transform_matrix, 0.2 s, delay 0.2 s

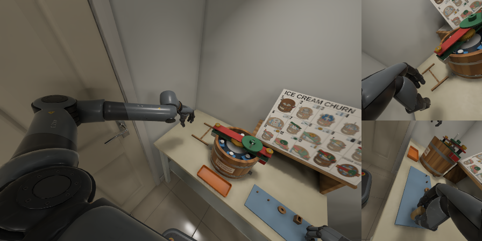R 362 -455 48, 0 0 -100, 66 75 0, 15, tips 17 29 123, 25 63 125, 6 58 124, -13 41 67. L 609 201 260, 2 -1 -100, -92 38 -2, 36, tips 17 -21 123, 26 -73 125, 6 -73 125, -13 -41 66. Base. Camera 127 33 742, 68 29 -67, 39 -92 0
right matrix: -0.748 0.664 0.002 0.362 0.664 0.748 0.003 -0.455 0.001 0.003 -1.000 0.048; gripper: 0.015; thumb: 0.017 0.029 0.123; index: 0.025 0.063 0.125; middle: 0.006 0.058 0.124; ring: -0.013 0.041 0.067
left matrix: -0.381 -0.924 0.018 0.609 -0.924 0.381 -0.010 0.201 0.002 -0.020 -1.000 0.260; gripper: 0.036; thumb: 0.017 -0.021 0.123; index: 0.026 -0.073 0.125; middle: 0.006 -0.073 0.125; ring: -0.013 -0.041 0.066
base: 0.000 0.000 0.000

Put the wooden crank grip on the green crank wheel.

right matrix: -0.748 0.664 0.002 0.362 0.664 0.748 0.003 -0.455 0.001 0.003 -1.000 0.051; gripper: 0.000; thumb: 0.019 0.045 0.119; index: 0.024 0.056 0.122; middle: 0.006 0.052 0.122; ring: -0.013 0.041 0.061
left matrix: -0.381 -0.924 0.018 0.609 -0.924 0.381 -0.010 0.201 0.002 -0.020 -1.000 0.261; middle: 0.006 -0.073 0.124
